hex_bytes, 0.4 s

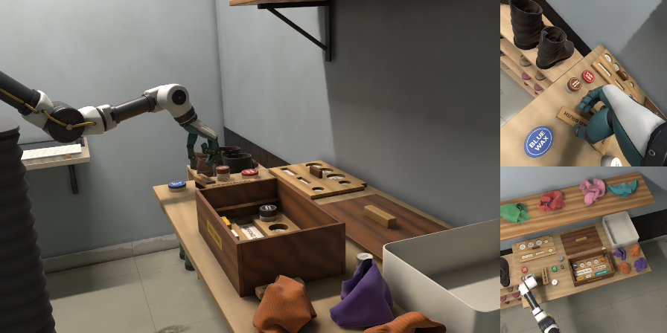R -172 388 1457, -13 99 -7, 86 15 48, 32, tips 15 23 124, 24 71 125, 6 70 126, -10 40 66, -21 39 60. Base. Camera 476, -2 27 96, 100 6 0

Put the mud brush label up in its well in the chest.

7FB81989D7F27EE8028BA7FE7B680080083F800800850800800800800800800800800800800
